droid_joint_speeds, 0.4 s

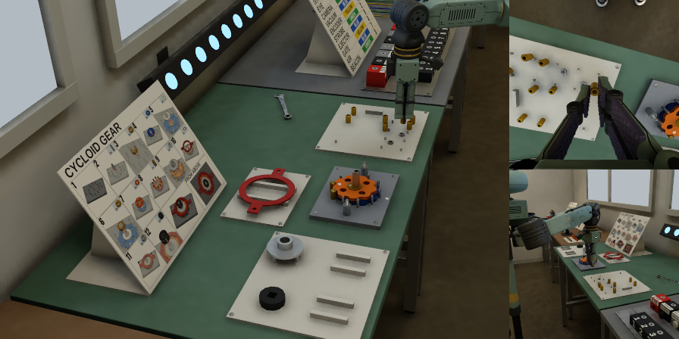R joints 107 100 -72 131 109 -97 29, 488 -217 110, 0 0 -100, 3 100 0, 11. Torso joints 569. Base. Camera 679 1383 912, 10 -85 -52, -99 -8 -6

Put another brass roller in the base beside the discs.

[-0.53, 0.20, -0.01, -0.01, 0.14, 0.14, 0.53, 0.93, 0.000, 0.000, 0.000, 0.000]
